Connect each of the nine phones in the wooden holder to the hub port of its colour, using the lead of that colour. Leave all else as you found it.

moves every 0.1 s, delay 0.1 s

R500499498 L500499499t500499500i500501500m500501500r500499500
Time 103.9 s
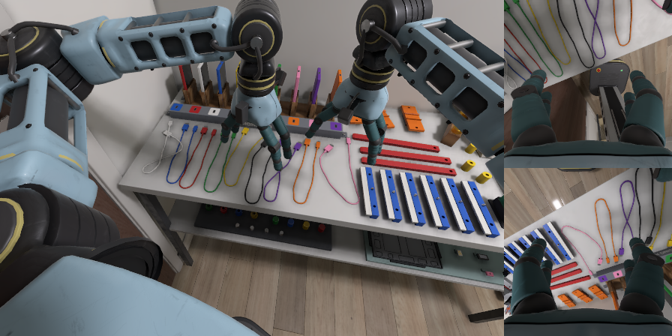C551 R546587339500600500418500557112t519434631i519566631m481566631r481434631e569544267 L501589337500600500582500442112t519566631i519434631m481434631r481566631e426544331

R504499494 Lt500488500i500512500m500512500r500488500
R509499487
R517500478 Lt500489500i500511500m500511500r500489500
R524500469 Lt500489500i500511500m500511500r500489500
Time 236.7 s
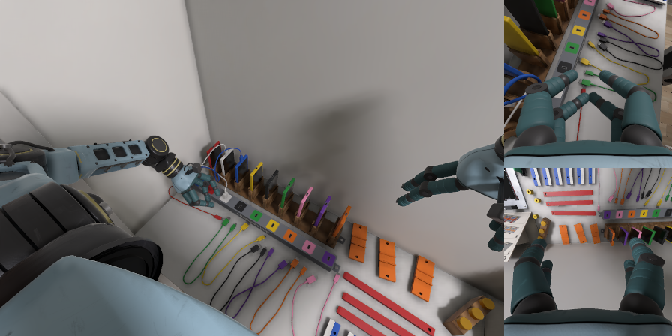C551 R579587298500600500418500557112t519434631i519566631m481566631r481434631e612547230 L467661349565571473469493405028t519523631i519478632m481495628r481508630e403578308

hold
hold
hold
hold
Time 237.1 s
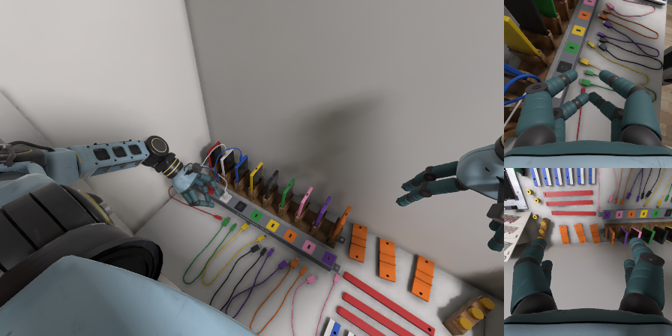C551 R579587298500600500418500557112t519434631i519566631m481566631r481434631e612547230 L467661349565571473469493405028t519523631i519478632m481495628r481508630e403578308

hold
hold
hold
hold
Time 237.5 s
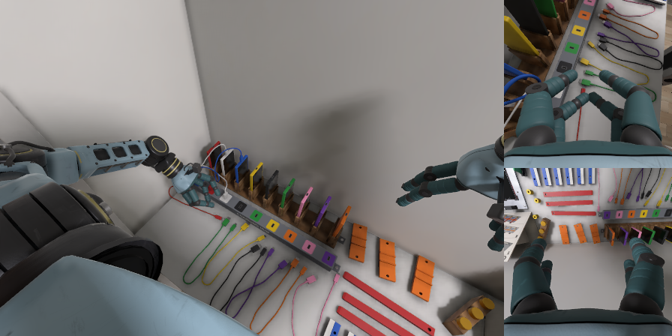C551 R579587298500600500418500557112t519434631i519566631m481566631r481434631e612547230 L467661349565571473469493405028t519523631i519478632m481495628r481508630e403578308

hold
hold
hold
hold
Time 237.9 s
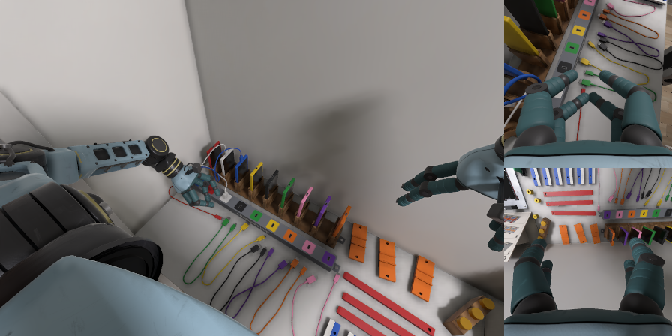C551 R579587298500600500418500557112t519434631i519566631m481566631r481434631e612547230 L467661349565571473469493405028t519523631i519478632m481495628r481508630e403578308

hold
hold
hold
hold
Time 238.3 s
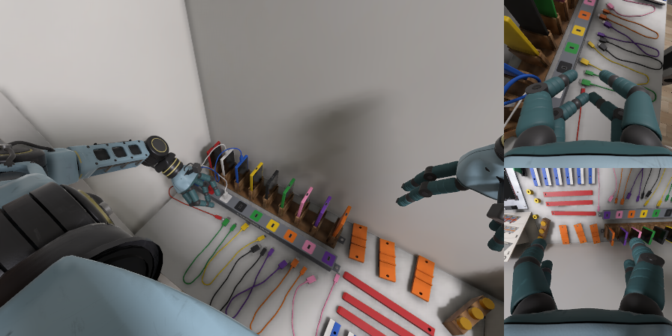C551 R579587298500600500418500557112t519434631i519566631m481566631r481434631e612547230 L467661349565571473469493405028t519523631i519478632m481495628r481508630e403578308

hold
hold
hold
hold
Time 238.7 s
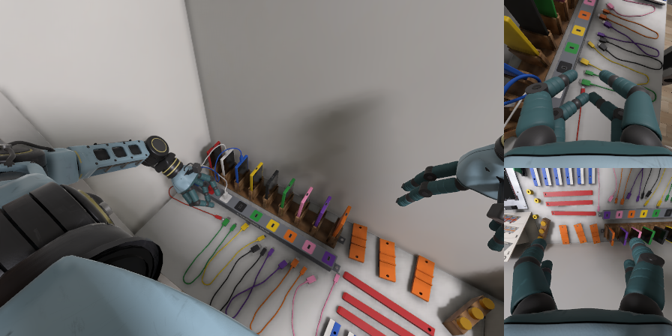C551 R579587298500600500418500557112t519434631i519566631m481566631r481434631e612547230 L467661349565571473469493405028t519523631i519478632m481495628r481508630e403578308

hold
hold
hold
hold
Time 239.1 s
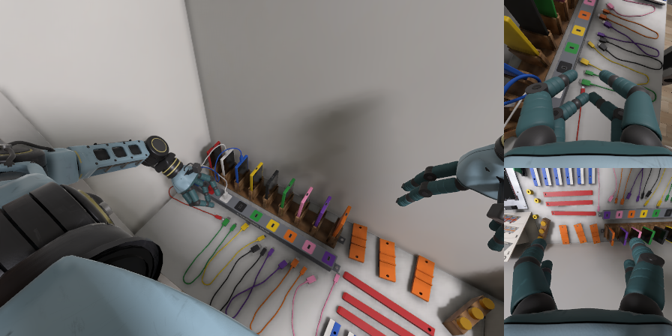C551 R579587298500600500418500557112t519434631i519566631m481566631r481434631e612547230 L467661349565571473469493405028t519523631i519478632m481495628r481508630e403578308

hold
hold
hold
L500507498500497497500t500496500i500503500m500486503r500511502
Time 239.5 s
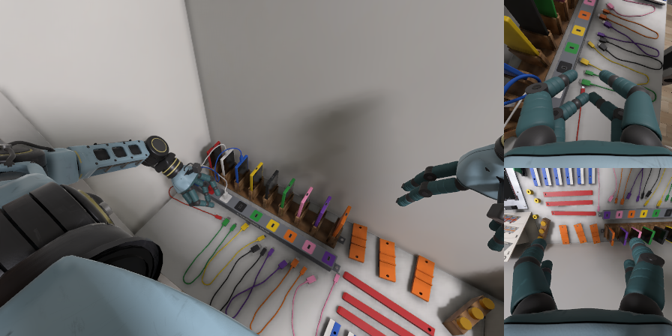C551 R579587298500600500418500557112t519434631i519566631m481566631r481434631e612547230 L467661349565571473469493405028t519523631i519478632m481495628r481508630e403578308

L499516499500494493500
L499528499499490487500t500497500
L499537499499488484500
L501540499500487484500
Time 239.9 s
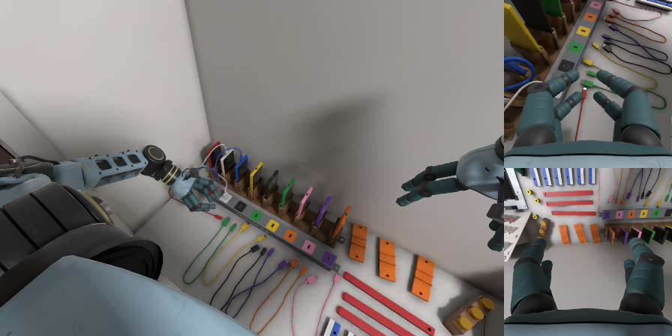C551 R579587298500600500418500557112t519434631i519566631m481566631r481434631e612547230 L467669350576561480478496403022t519519631i519481631m481482631r481518631e406588304

L503537500501488485500
L504529500501491489500
L504521499501494492500
L503512499501496496500
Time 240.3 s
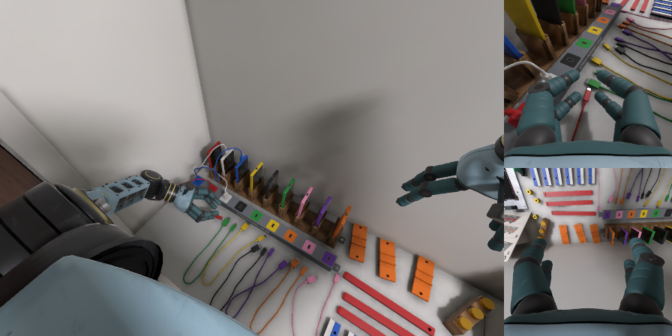C551 R579587298500600500418500557112t519434631i519566631m481566631r481434631e612547230 L468680351587548490489499401022t519519631i519481631m481482631r481518631e417601301

hold
hold
hold
hold
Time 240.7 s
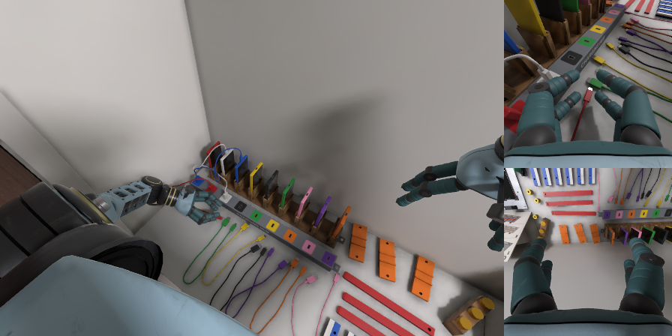C551 R579587298500600500418500557112t519434631i519566631m481566631r481434631e612547230 L468682351588547492491500400022t519519631i519481631m481482631r481518631e418602301

L502501499500499500500t500499500i500503499m500501500r500498499
L503503498500498500500t500498500i500502500r500499500
L505506498500496499500
L505508498499495499500t500499500
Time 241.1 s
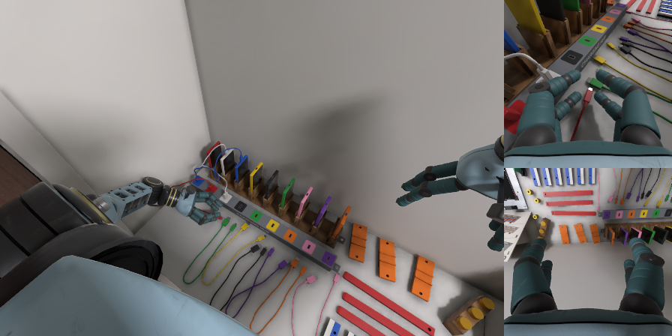C551 R579587298500600500418500557112t519434631i519566631m481566631r481434631e612547230 L469683351588547494493499400019t519518631i519483631m481482631r481517631e419603300

L504509499499496499500
L502509499
L501507499500499500500
L500505499
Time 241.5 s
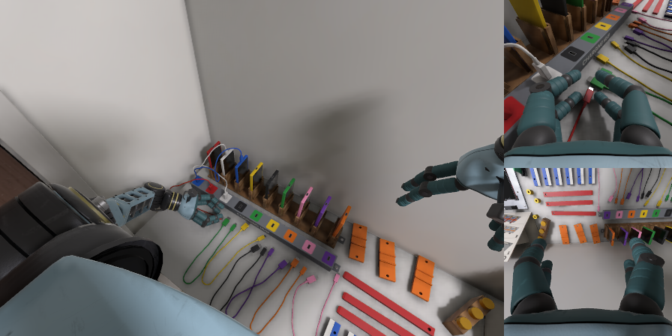C551 R579587298500600500418500557112t519434631i519566631m481566631r481434631e612547230 L470687351589546496497498400018t519517631i519483631m481483631r481517631e423605300

hold
hold
L500500498
hold
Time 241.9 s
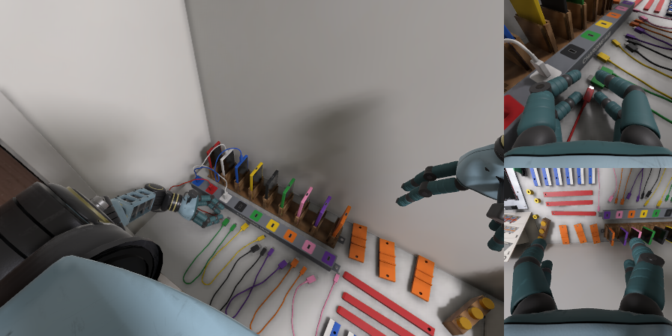C551 R579587298500600500418500557112t519434631i519566631m481566631r481434631e612547231 L470687351589546497497499400018t519517631i519483631m481483631r481517631e424606301

hold
Lt500495500i500506500m500504501r500494500
L500500499
Lt500495500m500505500
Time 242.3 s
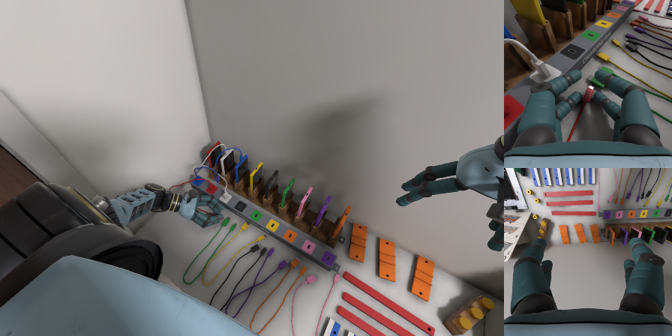C551 R579587298500600500418500557112t519434631i519566631m481566631r481434631e612547231 L470687351589546497497499400012t519514631i519486631m481483632r481514632e423605301

L500501499t500499499i500503499m500503499r500497499
Lt500496498i500507497m500508497r500493497
Lt500493497i500511495m500513495r500488495
Lt500491496i500514493m500517493r500484493
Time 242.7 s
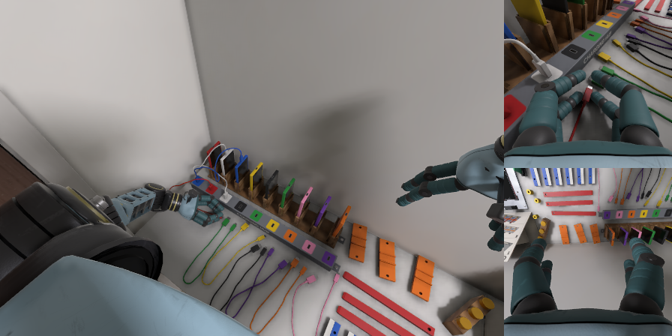C551 R579587298500600500418500557112t519434631i519566631m481566631r481434631e612547231 L470687351589546497497499400000t519509629i519493629m481485631r481511631e424606301

Lt500491496i500513493m500519491r500483491
Lt500496498i500507497m500515494r500488494
Lt500503502i500497502m500505499r500498499
Lt500512502i500491503m500507499r500490495
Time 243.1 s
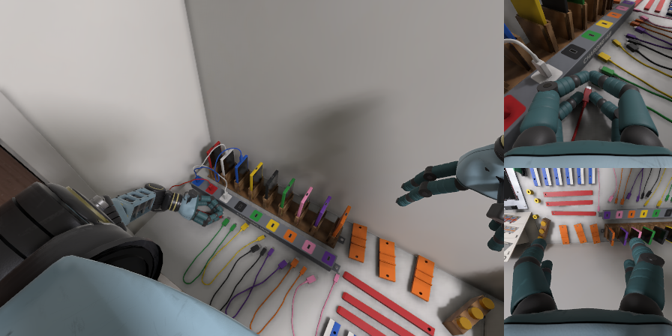C551 R579587298500600500418500557112t519434631i519566631m481566631r481434631e612547231 L470687351589546497497499400000t519508629i519495628m481486631r481510630e424606301

Lt500515502i500491502m500513495r500487494
Li500492501
Li500492501r500488495
Li500491501
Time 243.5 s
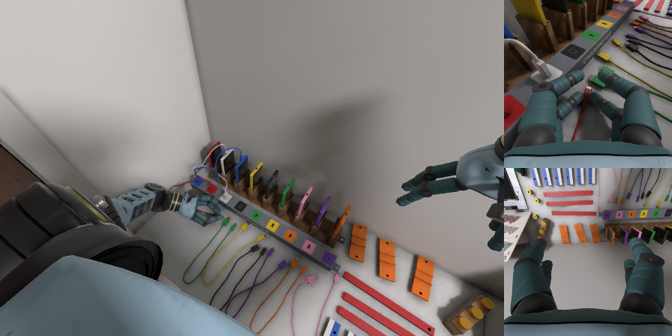C551 R579587298500600500418500557112t519434631i519566631m481566631r481434631e612547231 L470687351589546497497499400020t519522631i519486630m481486631r481510630e424606301

Li500492501
hold
hold
hold
hold
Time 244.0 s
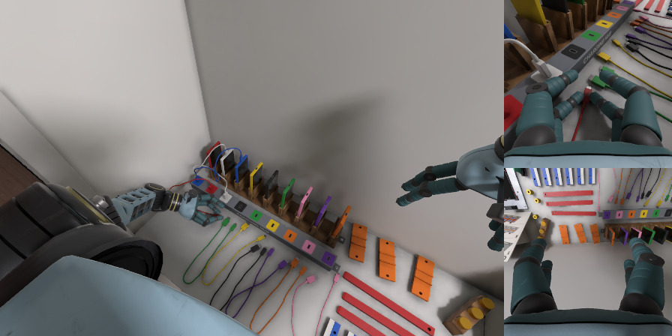C551 R579587298500600500418500557112t519434631i519566631m481566631r481434631e612547231 L470687351589546497497499400028t519523631i519478631m481486631r481510630e424606301

L499497498
L499493497
L498489497
L499486496
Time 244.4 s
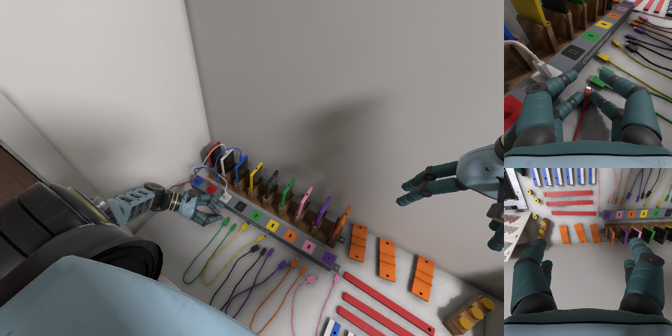C551 R579587298500600500418500557112t519434631i519566631m481566631r481434631e612547230 L470685351589546497497498400028t519523631i519478631m481486631r481510630e421605299

L499489496
L500493497
hold
Lr500487494
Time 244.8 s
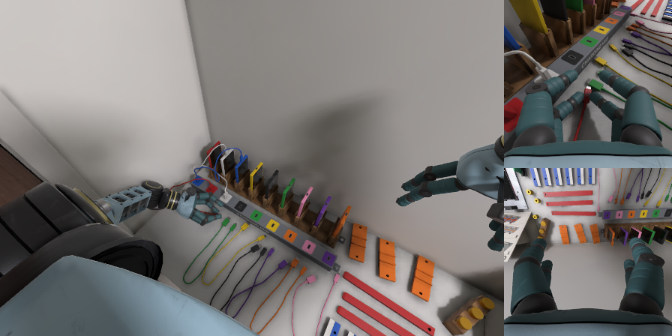C551 R579587298500600500418500558112t519434631i519566631m481566631r481434631e612547231 L470683350589546497497499400028t519523631i519478631m481487631r481510630e417603298

hold
L500498498
L498490496500500503500
L496479494500501507500e468474496
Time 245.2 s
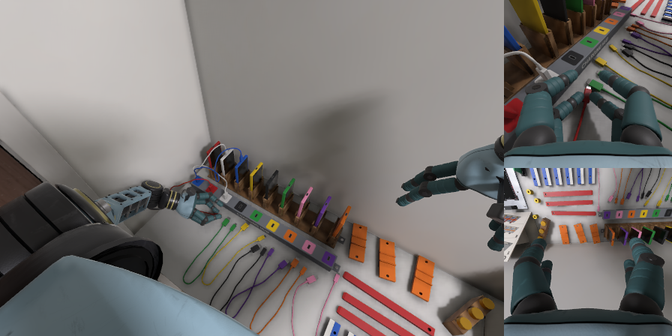C551 R579587298500600500418500557112t519434631i519566631m481566631r481434631e612547230 L469682350588547497497498400028t519523631i519478631m481487631r481510630e416602297

L495465494500505513500
L494455494499511517500
L496450497499518519500
L497449501499523520500
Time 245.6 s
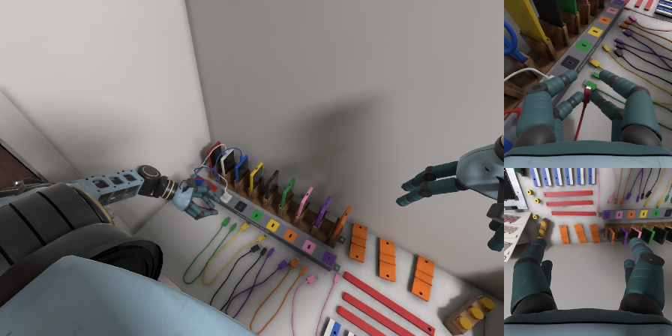C551 R579587298500600500418500557112t519434631i519566631m481566631r481434631e613547231 L467669349577562487487497401029t519523631i519478631m481487631r481510630e402585302

L497451504500526521500
L496453506501527520500
L495455506503528520500
L494456506505528519500
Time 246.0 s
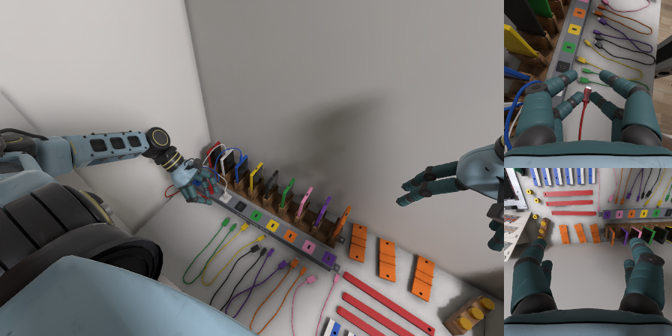C551 R579587298500600500418500557112t519434631i519566631m481566631r481434631e612547230 L466653350552579467457491410029t519523631i519478631m481487631r481510630e402571311

L493456507507528519500
L494457509509528519500
L495457512512527519500
L496458515514524518500
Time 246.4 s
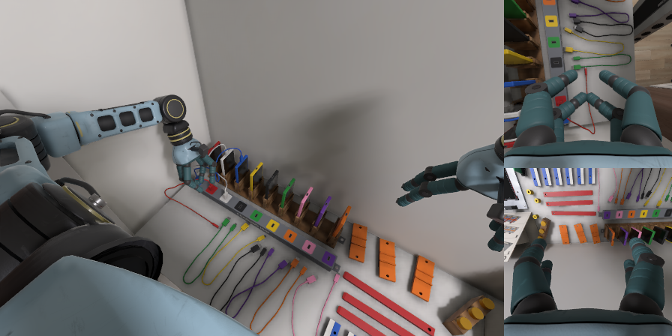C551 R579587298500600500418500557112t519434631i519566631m481566631r481434631e612547230 L463638353520591464432487428029t519523631i519478631m481492629r481504628e405568315

L497470512511516512500
hold
hold
hold
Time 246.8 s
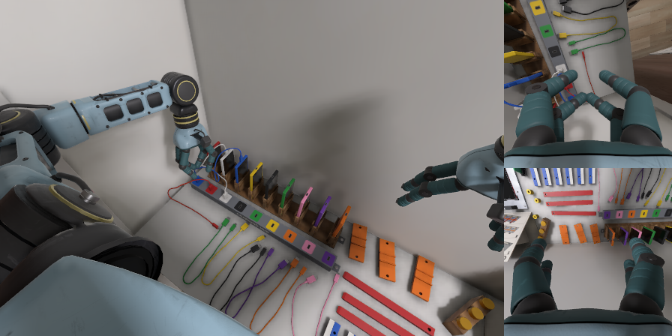C551 R579587298500600500418500557112t519434631i519566631m481566631r481434631e612547230 L462631356506596471424486437029t519523631i519478631m481492629r481504628e406568316

hold
L500499498
hold
hold
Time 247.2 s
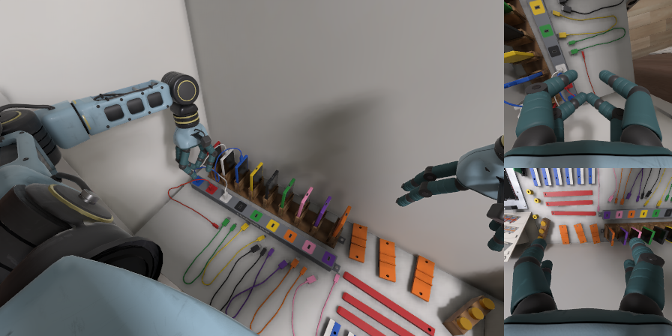C551 R579587298500600500418500557112t519434631i519566631m481566631r481434631e612547230 L462631356506596471424486437029t519523631i519478631m481492629r481504628e406568316

hold
hold
hold
hold
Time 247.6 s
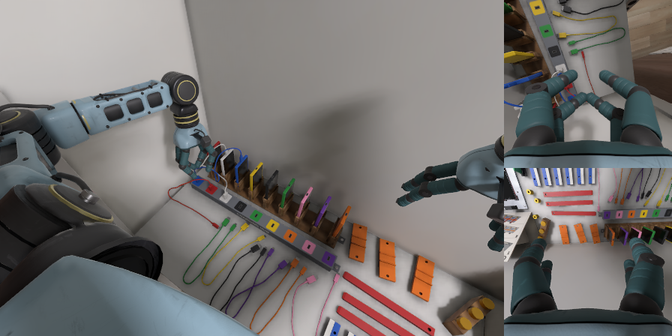C551 R579587298500600500418500557112t519434631i519566631m481566631r481434631e612547230 L462631356506596471424486437029t519523631i519478631m481492629r481504628e406568316

hold
hold
hold
hold
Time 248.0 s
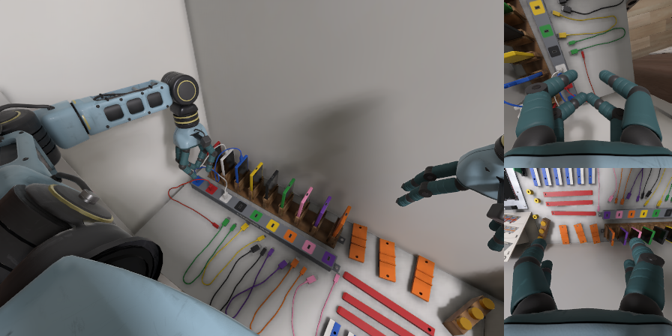C551 R579587298500600500418500557112t519434631i519566631m481566631r481434631e612547230 L462631356506596471424486437029t519523631i519478631m481492629r481504628e406568316

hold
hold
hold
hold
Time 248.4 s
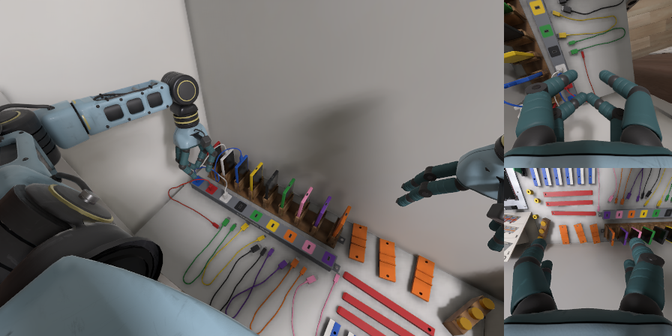C551 R579587298500600500418500557112t519434631i519566631m481566631r481434631e612547230 L462631356506596471424486437029t519523631i519478631m481492629r481504628e406568316

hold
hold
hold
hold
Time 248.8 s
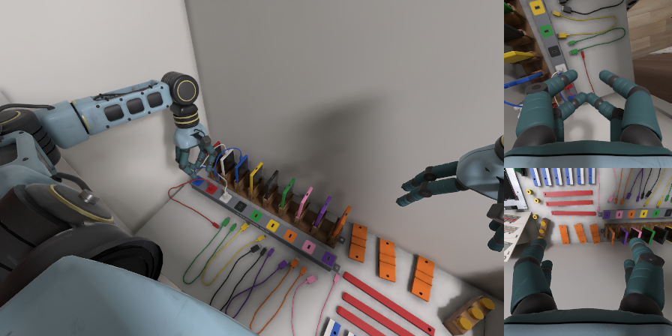C551 R579587298500600500418500557112t519434631i519566631m481566631r481434631e612547230 L462631356506596471424486437029t519523631i519478631m481492629r481504628e406568316

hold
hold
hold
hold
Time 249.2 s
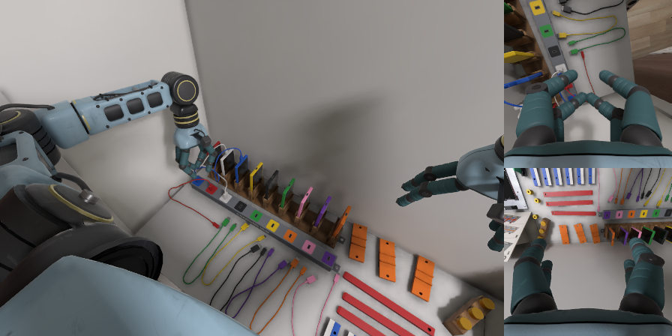C551 R579587298500600500418500557112t519434631i519566631m481566631r481434631e612547230 L462631356506596471424486437029t519523631i519478631m481492629r481504628e406568316

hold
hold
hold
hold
